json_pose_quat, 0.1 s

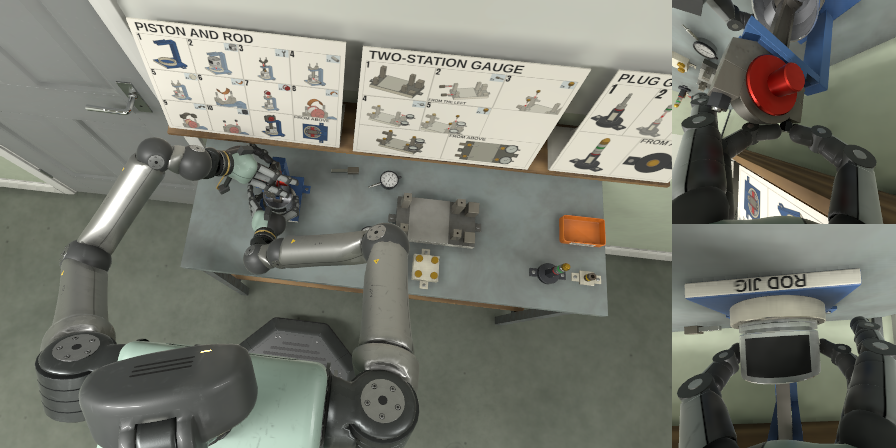R 561 60 57, 87 0 -50, 0 100 0, 77, tips 0 -52 145, 23 78 145, 0 43 145, -23 77 145. L 599 55 216, 36 -61 -70, 78 61 -13, 7, tips 0 15 129, 23 -83 143, 0 -10 130, -23 -82 144. Base. Camera 156 -157 1307, 27 3 -96, 12 -99 0
{"right": {"position": [0.561, 0.060, 0.057], "rotation": [0.502, 0.000, 0.865, -0.003], "gripper": 0.077, "thumb": [0.000, -0.052, 0.145], "index": [0.023, 0.078, 0.145], "middle": [0.000, 0.043, 0.145], "ring": [-0.023, 0.077, 0.145]}, "left": {"position": [0.599, 0.055, 0.216], "rotation": [0.316, 0.382, 0.840, -0.219], "gripper": 0.007, "thumb": [0.000, 0.015, 0.129], "index": [0.023, -0.083, 0.143], "middle": [0.000, -0.010, 0.130], "ring": [-0.023, -0.082, 0.144]}, "base": [0.000, 0.000, 0.000]}

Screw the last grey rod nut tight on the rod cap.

{"right": {"gripper": 0.062, "thumb": [0.000, -0.037, 0.145], "middle": [0.000, 0.023, 0.142], "ring": [-0.023, 0.078, 0.145]}, "left": {"position": [0.600, 0.055, 0.215], "rotation": [0.316, 0.382, 0.841, -0.219], "gripper": 0.000, "thumb": [0.000, 0.014, 0.129], "index": [0.023, -0.085, 0.143], "middle": [0.000, -0.009, 0.130]}}
